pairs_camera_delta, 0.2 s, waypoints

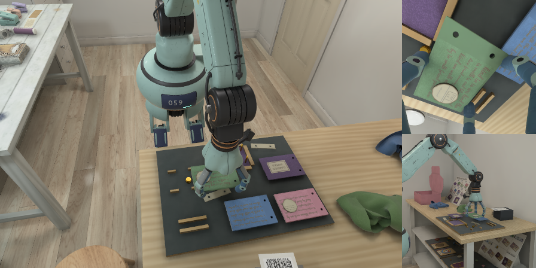R 44 122 631, -4 70 71, 19 71 -68, 98, tips 0 -64 146, 47 27 147, -46 27 147. Base. Camera 615, 4 -69 -72

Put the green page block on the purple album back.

position x=+41 y=-60 z=+61 rotation rx=+0.9 ry=-0.2 rz=+0.2 grip=-15 thumb thumb_x=+0 thumb_y=+9 thumb_z=+1 index index_x=-1 index_y=-6 index_z=+0 middle middle_x=+3 middle_y=-7 middle_z=+0 | base forward=+0 left=+0 turn_left=+0.0
